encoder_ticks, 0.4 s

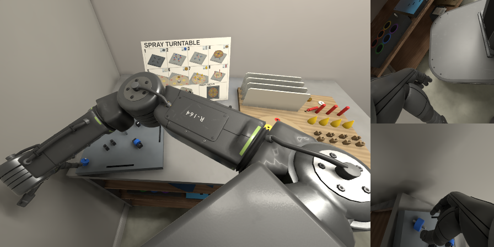R joints 89 -17 -108 74 51 -81 71, 495 168 901, 13 -36 -92, 93 37 -1, 22, tips 13 16 104, 13 63 105, 5 37 62, -8 34 56, -18 33 50. L joints 13 35 -105 62 -12 -19 64, 110 258 431, -30 35 -89, -57 68 46, 81, tips 13 10 103, 18 -89 104, 3 -90 105, -11 -90 102, -24 -88 86. Torso joints 712. Base. Head -32 52. Camera 116 -37 1375, 52 -33 -79, -53 -85 0
3058,1860,819,2891,2632,1128,2858,22,13,16,104,13,63,105,5,37,62,-8,34,56,-18,33,50,2192,2450,848,2749,1910,1830,2779,81,13,10,103,18,-89,104,3,-90,105,-11,-90,102,-24,-88,86,712,0,0,2048,1682,2637

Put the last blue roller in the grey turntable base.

3062,1839,805,2870,2635,1126,2853,21,13,16,104,13,63,105,5,37,62,-9,34,56,-17,33,50,2194,2453,846,2756,1913,1826,2778,81,13,10,103,18,-89,104,3,-90,105,-11,-90,102,-24,-88,86,710,0,0,2048,1682,2637
